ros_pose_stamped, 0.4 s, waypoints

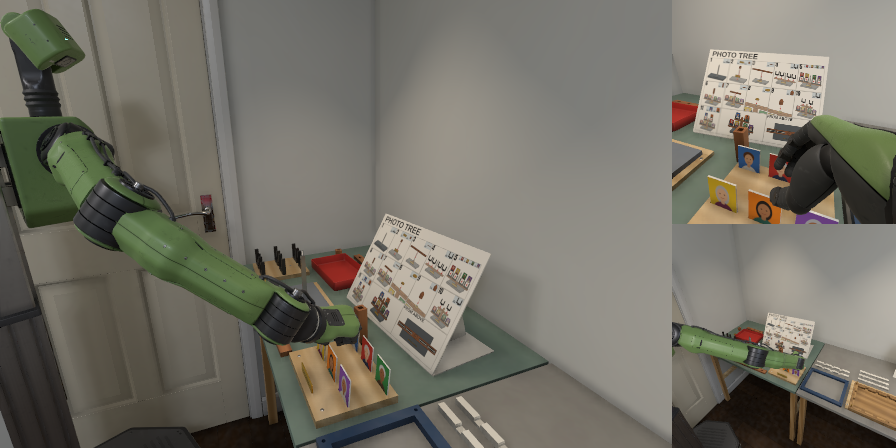R 362 -623 128, 32 43 -84, 91 -39 14, 21, tips 15 29 124, 24 65 126, 6 64 125, -10 40 66. Base. Camera -77 -1098 558, 66 69 -28, 71 -70 -3
pose: {position: {x: 0.3623, y: -0.6234, z: 0.1279}, orientation: {x: -0.790, y: -0.545, z: -0.265, w: 0.091}}
gripper: {position: 0.0208}
thumb: {thumb_x: 0.0146, thumb_y: 0.0288, thumb_z: 0.1243}
index: {index_x: 0.0241, index_y: 0.0646, index_z: 0.1256}
middle: {middle_x: 0.0062, middle_y: 0.0645, middle_z: 0.1249}
ring: {ring_x: -0.0099, ring_y: 0.0401, ring_z: 0.0662}
base: {forward: 0.0000, left: 0.0000, turn_left: 0.000}

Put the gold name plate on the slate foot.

pose: {position: {x: 0.3118, y: -0.5988, z: 0.0997}, orientation: {x: -0.789, y: -0.548, z: -0.222, w: 0.170}}
thumb: {thumb_x: 0.0147, thumb_y: 0.0286, thumb_z: 0.1244}
ring: {ring_x: -0.0099, ring_y: 0.0400, ring_z: 0.0663}
